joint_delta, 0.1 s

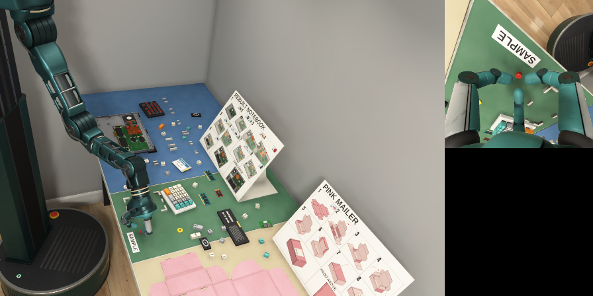R joints 31 28 63 -17 -54 -154, 512 -291 24, 0 0 -100, -61 79 0, 24, tips 0 -20 137, 17 10 137, -18 10 136. Torso joints 755. Base. Camera 730 -1209 1139, 1 79 -61, 99 9 14

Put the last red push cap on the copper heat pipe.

R499507445488545519501t500501500i499500500m499500501 B500500500
